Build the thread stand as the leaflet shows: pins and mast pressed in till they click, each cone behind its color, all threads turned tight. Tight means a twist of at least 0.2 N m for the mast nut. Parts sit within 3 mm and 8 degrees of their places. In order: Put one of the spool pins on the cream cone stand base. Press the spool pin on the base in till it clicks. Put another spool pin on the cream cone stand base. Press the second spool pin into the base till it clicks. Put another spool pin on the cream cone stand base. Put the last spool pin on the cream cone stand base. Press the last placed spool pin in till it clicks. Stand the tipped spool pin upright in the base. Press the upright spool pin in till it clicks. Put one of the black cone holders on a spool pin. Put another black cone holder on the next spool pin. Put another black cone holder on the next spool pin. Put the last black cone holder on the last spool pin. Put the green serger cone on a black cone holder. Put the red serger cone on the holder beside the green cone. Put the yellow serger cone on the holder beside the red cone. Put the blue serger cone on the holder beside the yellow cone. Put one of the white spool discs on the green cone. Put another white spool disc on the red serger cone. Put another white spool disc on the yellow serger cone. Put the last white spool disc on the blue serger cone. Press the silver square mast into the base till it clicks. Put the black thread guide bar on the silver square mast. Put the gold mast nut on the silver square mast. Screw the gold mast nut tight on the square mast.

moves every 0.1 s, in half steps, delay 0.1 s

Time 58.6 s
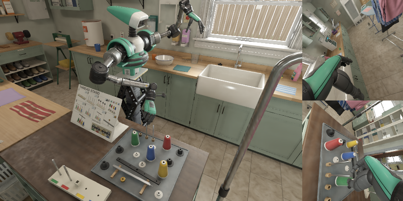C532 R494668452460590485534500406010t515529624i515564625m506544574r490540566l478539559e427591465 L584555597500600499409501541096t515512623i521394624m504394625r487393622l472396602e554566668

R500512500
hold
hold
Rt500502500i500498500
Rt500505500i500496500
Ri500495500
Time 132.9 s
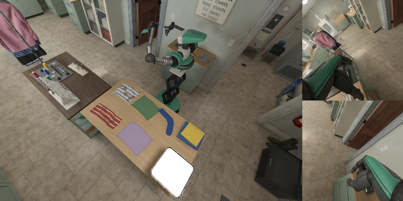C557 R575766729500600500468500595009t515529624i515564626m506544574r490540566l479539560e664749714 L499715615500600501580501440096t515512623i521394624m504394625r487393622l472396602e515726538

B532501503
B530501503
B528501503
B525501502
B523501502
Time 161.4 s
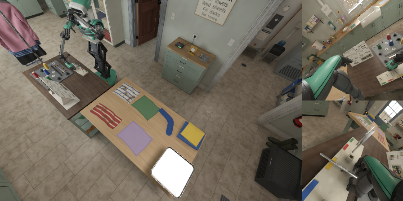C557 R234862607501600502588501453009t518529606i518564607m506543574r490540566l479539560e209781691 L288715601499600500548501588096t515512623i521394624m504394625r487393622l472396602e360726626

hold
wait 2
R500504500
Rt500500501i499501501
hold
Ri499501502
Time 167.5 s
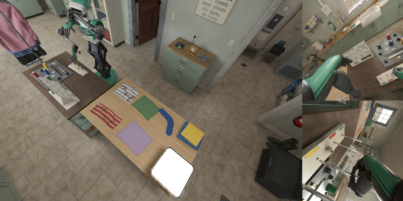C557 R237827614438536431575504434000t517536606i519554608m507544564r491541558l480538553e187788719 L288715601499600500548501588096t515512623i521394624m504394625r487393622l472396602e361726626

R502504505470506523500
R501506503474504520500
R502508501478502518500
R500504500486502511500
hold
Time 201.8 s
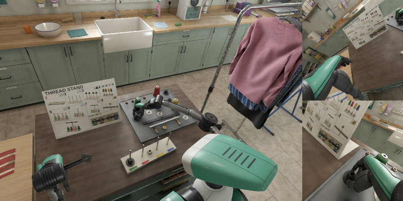C543 R495738460475593475428500569014t515526624i515566625m506543574r490540566l479539560e606705430 L434670325500600501557501418096t515512623i521394624m504394625r487393622l472396602e471694271

Rt501502499i501497499
Rt501506498i501493498m500500498r500500498l500501498
Rt501510497i502489496m500500497r500500497l501500497
Ri501490497m500500497l501500497
R500486500t500511498i501490498m500500497r500500497l501501497
R500466500t501511498i501490498m500500497r500500497l501500497
R502444488500496500500m500500497l500500498
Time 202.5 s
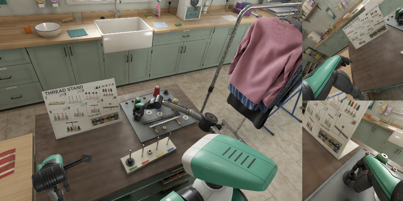C543 R495737460475593474428500569012t515527624i515564625m507544570r490540563l479539556e605705430 L434670325500600501557501418096t515512623i521394624m504394625r487393622l472396602e471694271

R506432468500486500500m500500497r500500497l500500498e506468502
R512436448500474500500
R514450436500466500500m500500497r500501497l500501498
R514460428500462500500
R514464426500462500500m500500497r500501498l500501498
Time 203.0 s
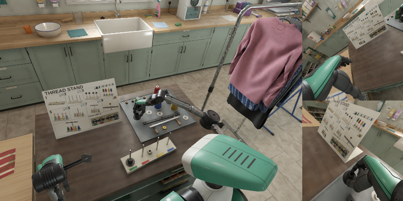C543 R497723451479593471418500557012t515527624i515564625m507544566r490541559l479540553e607700430 L434670325500600501557501418096t515512623i521394624m504394625r487393622l472396602e471694271

R514464424500462500500
R514464422500462500500
R512464422498462500500m500501499r499501499l500501499e496488498
R512466424498462500500e492490496
R512464424500462500500e488492494
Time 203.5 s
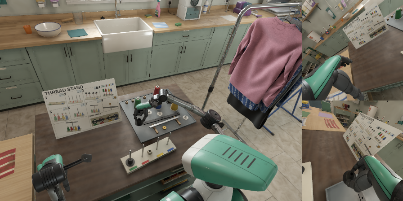C543 R501714431490593466404500527012t515527624i515564625m507544563r490542557l478541551e608698431 L434670325500600501557501418096t515512623i521394624m504394625r487393622l472396602e471694271

R514466424500462500500e484494494
R514466424500462500500e480492492
R512466424500462500500e476490490
R512464424500462500500e474488488
R514466422498462500500e470488488
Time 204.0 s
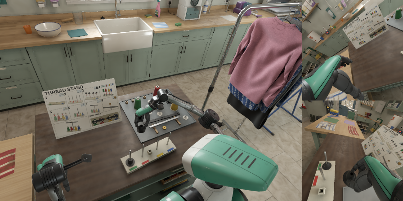C543 R504705412501594465400499494012t515527624i515564625m507545563r490542556l478542551e604696429 L434670325500600501557501418096t515512623i521394624m504394625r487393622l472396602e471694271

R512468430498466500500
R510474444500472500500
R506482464500480500500
R504490484
hold
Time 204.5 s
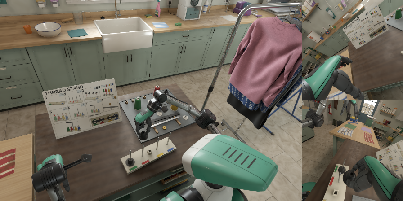C543 R507698396511594466406499467012t515527624i515564625m507545563r490542556l478542551e597694426 L434670325500600501557501418096t515512623i521394624m504394625r487393622l472396602e471694271

hold
R500500500
hold
hold
R500500500
hold
R500500500
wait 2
R502506480
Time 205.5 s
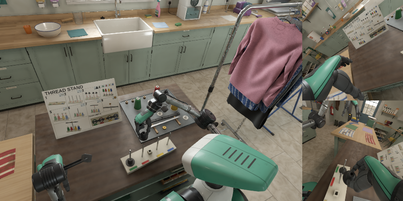C543 R507698396511593466406499466012t515527624i515564625m507545563r490542556l478542551e597694426 L434670325500600501557501418096t515512623i521394624m504394625r487393622l472396602e471694271

R504512460498500498500
R506514452
R504512458
R504512474
R502512490
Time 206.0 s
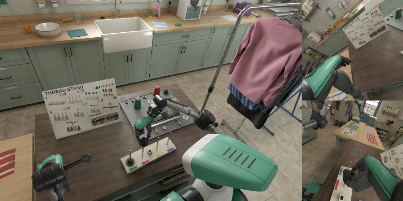C543 R508700387512593465406500466012t515527624i515564625m507545563r490542556l478542551e597696426 L434670325500600501557501418096t515512623i521394624m504394625r487393622l472396602e471694271

R500510500
R500510500
R500514500
R500518500
hold
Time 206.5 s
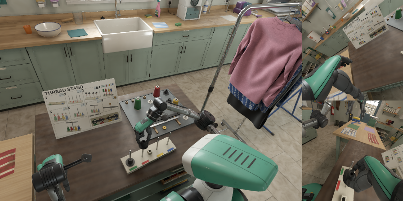C543 R508703386512593465406500466012t515527624i515564625m507545563r490542556l478542551e598698426 L434670325500600501557501418096t515512623i521394624m504394625r487393622l472396602e471694271

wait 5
R502498500
hold
hold
hold
R500520500e506506504
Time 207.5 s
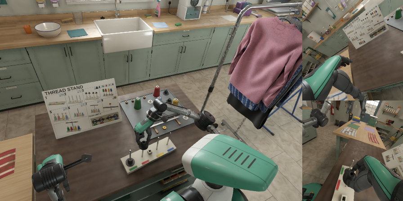C543 R508705386512593465406499466012t515527624i515564625m507545563r490542556l478542551e598698427 L434670325500600501557501418096t515512623i521394624m504394625r487393622l472396602e471694271

R500542500e512518506
R500564502e512532506
R500576502e516540506
R500584502e516544506
R498580502e514542504
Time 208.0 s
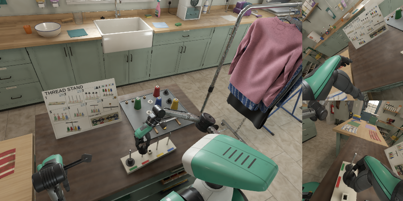C543 R508719386512593465406500466012t515527624i515564625m507545563r490542556l478542551e601704428 L434670325500600501557501418096t515512623i521394624m504394625r487393622l472396602e471694271

R498566504e512534502
R500552502e510526500
R500536500e508518500
R500526500
R500514500
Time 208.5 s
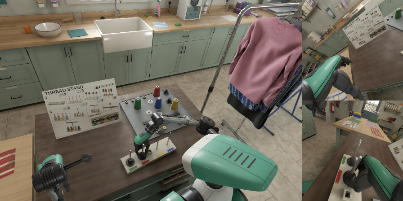C543 R508733387512593465406500466012t516527624i515564625m507545563r490542556l478542551e603712428 L434670325500600501557501418096t515512623i521394624m504394625r487393622l472396602e471694271

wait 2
Rt500505499i501495499
R500500500t501500500i500499500
Rt500499500i500501500
Rt500498500i500502500
Rt500498500i500502500
Rt500497500i500503500
Rt500493500i500509500m500499504r500500503l500499503
Rt499495500m500499506r500499504
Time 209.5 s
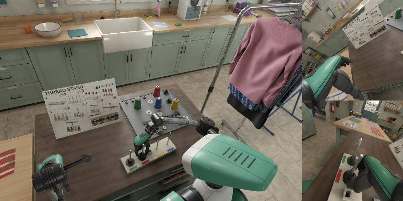C543 R508734387512593465406500466017t516524624i515567626m507545563r490542556l478542551e603713428 L434670325500600501557501418096t515512623i521394624m504394625r487393622l472396602e471694271

Rm500500506r501497505l501498506
Rt499499500m499500506r500499505l501499503
Rm499500506r500500504
Rr500501503l500500502
Rt499499500r500500502
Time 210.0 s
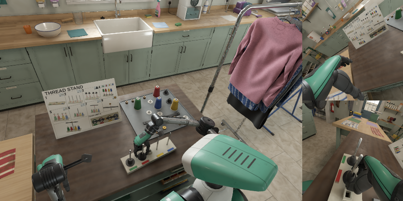C543 R508734387512593465406500466025t516519624i515575626m506544572r490540563l479540556e603713428 L434670325500600501557501418096t515512623i521394624m504394625r487393622l472396602e471694271

R502498500r500500502
R502486500l500500502
R502464500t499498500
R500436500t500499500
R500410500l501500501
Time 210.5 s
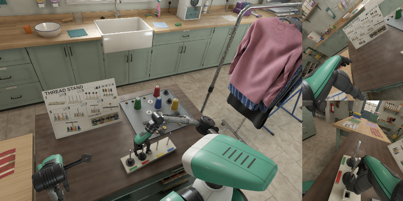C543 R508730387512593465406500466027t515518624i515576626m506544574r490541566l478539559e603712428 L434670325500600501557501418096t515512623i521394624m504394625r487393622l472396602e471694271

R500396498e482444496
R502390498e480438492
R502390502e482440490
R504390504e480440486
R510406524500508500500e498450494
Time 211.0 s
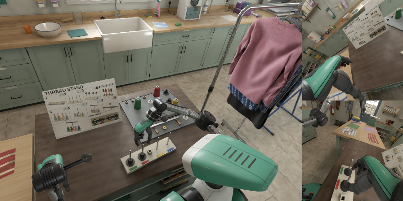C543 R508703387512593465406499466027t515518624i515576626m506544574r490541566l479539560e598698427 L434670325500600501557501418096t515512623i521394624m504394625r487393622l472396602e471694271

R522428554500516500500e524464506
R535462582500524500500
R541490596498528500500
R545508602500530498500
R545514602500530498500
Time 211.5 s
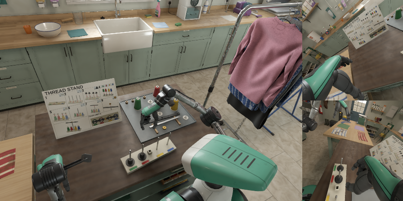C543 R515691404505593463401499484027t515518624i515576626m506544574r490541566l479539560e605691429 L434670325500600501557501418096t515512623i521394624m504394625r487393622l472396602e470694272

R543512600500530500500e564508516
R541514602500530500500e560506512
R543512602502530500500
R543514602502530498500
R541512602500530500500
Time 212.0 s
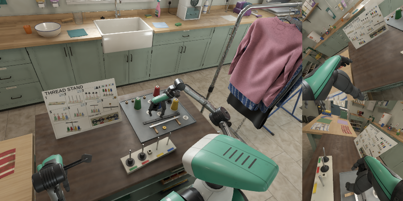C543 R525694431496593463401500511027t515518624i515576626m506544574r490541566l479539560e621694433 L434670325500600501557501418096t515512623i521394624m504394625r487393622l472396602e471694271

R541514600500530500500
R543514600502530500500
R543512600502532500500e532496502
R543512600500532500500e530494500
R543512600500530498500
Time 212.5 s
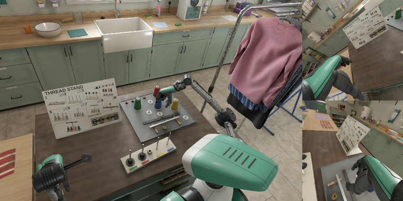C543 R536698457486593466407500538027t515518624i515576626m506544574r490541566l479539560e631695434 L434670325500600501557501418096t515512623i521394624m504394625r487393622l472396602e471694271

R543512600502530500500
R543512600502530500500
R543512600502530500500
R541512600500530500500
R541516600500532500500
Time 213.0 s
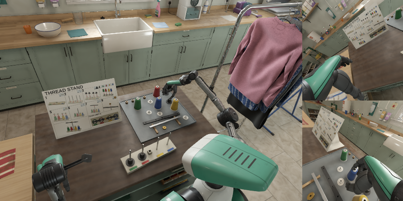C543 R547701483478593471421500561027t515518624i515576626m506544574r490541566l479539560e634695433 L434670325500600501557501418096t515512623i521394624m504394625r487393622l472396602e471694271

R539518600502530498500
R537532594502528498500
R533552582502526500500
R526574564502520500500e504520502
R516588542502514500500
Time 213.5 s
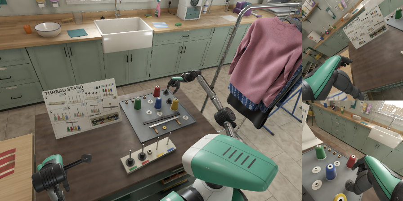C543 R556710507472593477438500578027t515518624i515576626m506544574r490541566l479539560e629694434 L434670325500600501557501418096t515512623i521394624m504394625r487393622l472396602e471694271

R508586520
R502568506
R500540500
R500518498
hold
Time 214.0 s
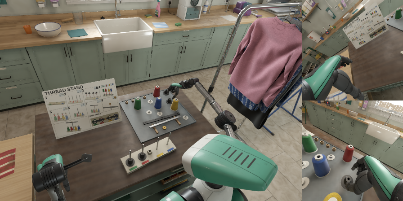C543 R558727511471593479441500581027t515518624i515576626m506544574r490541566l479539560e633702434 L434670325500600501557501418096t515512623i521394624m504394625r487393622l472396602e471694271

hold
hold
R498512498
R498528496
R500540496
R500538500
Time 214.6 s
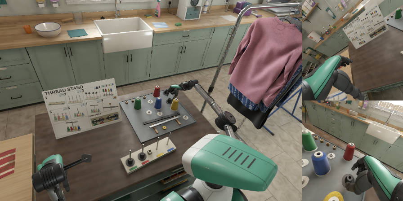C543 R557732510471593479441500581027t515518624i515576626m506544574r490541566l479539560e634704434 L434670325500600501557501418096t515512623i521394624m504394625r487393622l472396602e471694271

R500532500
R500522500
R502512500
hold
hold
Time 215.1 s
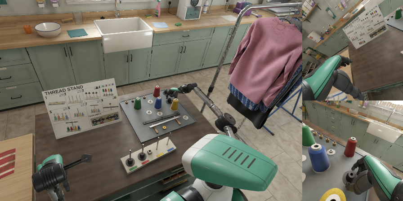C543 R557738510471593479441500581027t515518624i515576626m506544574r490541566l479539560e635707434 L434670325500600501557501418096t515512623i521394624m504394625r487393622l472396602e471694271

hold
Rt500505500i500494500
hold
Rt500505500i500494500
Rt500504500i499494500
Rt500504500i499494500
Rt500504500i500494500
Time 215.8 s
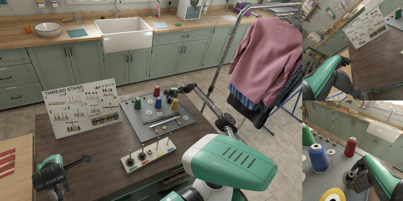C543 R558738510471593479441500581018t515523624i515569626m506544574r490541566l479539560e635707434 L434670325500600501557501418096t515512623i521394624m504394625r487393622l472396602e471694271

Rt500504500i501493500
Rt500501500i500496499
Rt501505499i501493498m500500499r500500499l500500499
Rt501510497i501490496m500500497r500500497l500500497
Rt501513497i502489497
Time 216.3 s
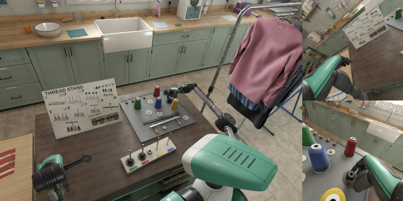C543 R558738510471593479441500581014t515525625i515564626m506544574r490541566l479539560e635707434 L434670325500600501557501418096t515512623i521394624m504394625r487393622l472396602e471694271

Rm500500497r500500497l501500497
R500486498t501513497i502489497m500500497r500500497l501501498
R500462498m500500497l501501498
R500432496m500500497r500500497l500500498
R498410492500498500500e488454502
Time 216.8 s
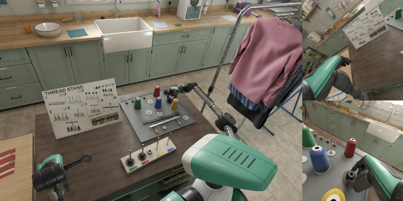C543 R557735510471593479441500581012t515526624i516563626m506544569r490540561l479540555e635706434 L434670325500600501557501418096t515512623i521394624m504394625r487393622l472396602e471694271

R492402474500490500500m500500497r500501497l500500498
R484408448500482500500
R476432422500472500500m500500497r500501498l500501498
R469454406500466500500
R467474396500462500500m500501498r499501498
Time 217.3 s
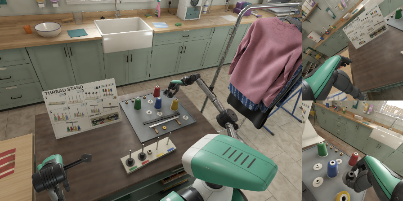C543 R554713500473593476432500574012t515526624i516563626m506544565r490541558l479540553e634698434 L434670325500600501557501418096t515512623i521394624m504394625r487393622l472396602e471694271

R465482392500460500500
R465484392500460500500r499501499l500501499e508502500
R465484392498460500500
R465482392498460500500
R465484390498458500500
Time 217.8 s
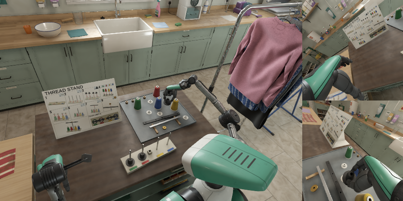C543 R546707473483594469412499547013t515526624i516563626m506545563r490542556l478542551e638699433 L434670325500600501557501418096t515512623i521394624m504394625r487393622l472396602e471694271

R465484390498460500500
R465484390498460500500
R463484390498460500500e470496500
R463484390500460502500e466494500
R465482390500460502500e460494500
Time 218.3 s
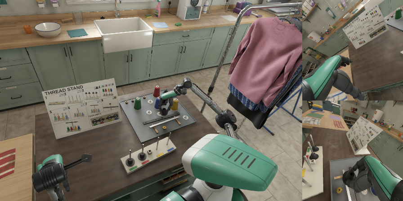C543 R537703445495593464401500514013t515526624i516563626m506545563r489542556l478542551e632699434 L434670325500600501557501418096t515512623i521394624m504394625r487393622l472396602e471694271

R465484392498460500500e452496498
R465484394498462500500
R465484396500462500500
R471486408500468500500
R478488430498474500500
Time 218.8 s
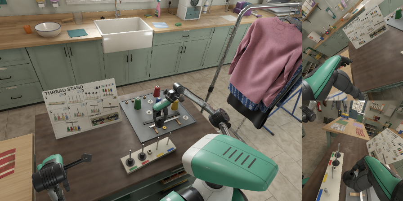C543 R529699418507593465402499479013t515526624i516563626m506545563r489542556l478542551e620698433 L434670325500600501557501418096t515512623i521394624m504394625r487393622l472396602e471694271

R488492456498484500500
hold
R500498496
hold
hold
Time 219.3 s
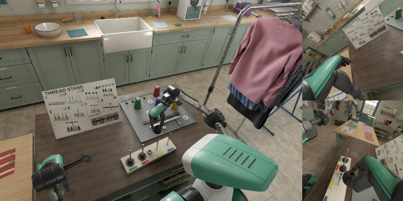C543 R526698408512593466406499466013t515526624i516563626m506545563r489542556l478542551e613697432 L434670325500600501557501418096t515512623i521394624m504394625r487393622l472396602e471694271

R506504482
R512510466500500502500
R514514460
R512512464e518506504
R508512478498500500500
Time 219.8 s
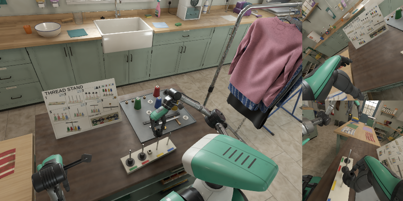C543 R527699402511593466406498467013t515526624i516563626m506545563r489542556l478542551e615699432 L434670325500600501557501418096t515512623i521394624m504394625r487393622l472396602e471694271

R502510492
R500512500t502512497r500501500
R500512500
R502514500
R502516500
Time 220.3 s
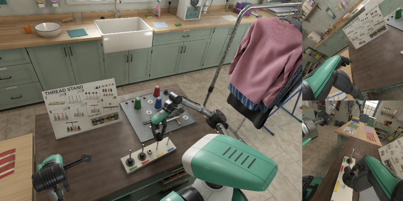C543 R528702399511593465406498467013t516526624i516564626m506545563r490543556l478542551e617700433 L434670325500600501557501418096t515512623i521394624m504394625r487393622l472396602e471694271

R500512500
hold
hold
hold
R502518500
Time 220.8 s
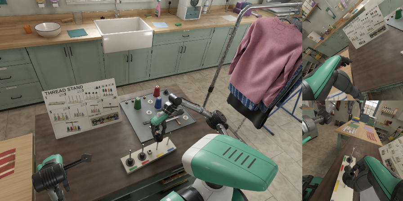C543 R528705399511593465406498467013t516526624i516564626m506545563r490543556l478542551e618702433 L434670325500600501557501418096t515512623i521394624m504394625r487393622l472396602e471694271

R502540500
R502564500
R502576500
R502582500e524536500
R502580502e524532500
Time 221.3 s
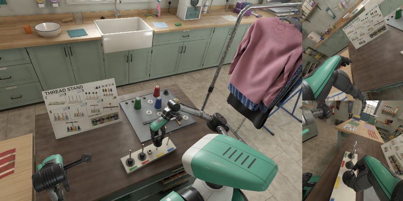C543 R528719399511593465406498466013t516526624i516564626m506545563r490543556l478542551e621708433 L434670325500600501557501418096t515512623i521394624m504394625r487393622l472396602e471694271

R502566500
R502554500
R502536500
R502524500
R500512500
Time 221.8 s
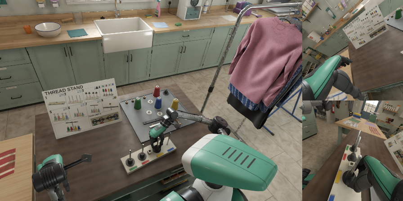C543 R529733399511593465406498466013t516527624i516564626m506545563r490543556l478542551e625715433 L434670325500600501557501418096t515512623i521394624m504394625r487393622l472396602e471694271

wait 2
R500500500t501509498i501491498
R500498500t500503499i500497499
Rt500499500i500501500
R500494500t500499500i500501500
R500474500t500498500i500502500
R502448500t500498500i500502500
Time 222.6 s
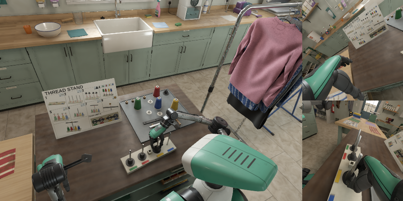C543 R529734400511593465406498466015t516525624i516565626m506545563r490543556l478542551e625716433 L434670325500600501557501418096t515512623i521394624m504394625r487393622l472396602e471694271

R502420498t500495500i500507500m500500502r500499501l500499501
R500402498t500493500i500509500m500501504r500500503l500500503e480450504
R500392498t499496500m500498507r500499504l500499504
R500388500m500498508r500497504l501497504
R502388504500502500500r500498505l501498505
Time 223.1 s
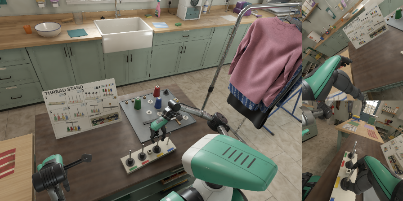C543 R529714400510593465406498467026t516518624i516574626m506545567r490542559l478541554e621706433 L434670325500600501557501418096t515512623i521394624m504394625r487393622l472396602e471694271

R504394512500506502500m500500504r500500504
R510422536498516504500r500500504
R514454562498528504500l501500502e534478502
R518488580496536504500e554496506
R519508582496538506500r500500501
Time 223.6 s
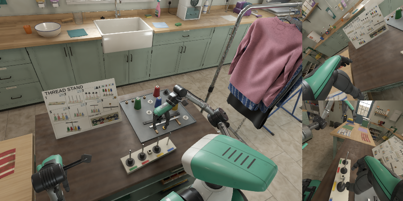C543 R530691407505593463403496477026t515518624i516575626m506543574r490540565l479539559e620696433 L433670325500600501557501418096t515512623i521394624m504394625r487393622l472396602e471694271

R519522582496538506500
R516518580498538506500
R516520580498538506500
R518520580498538506500
R518520580498538506500
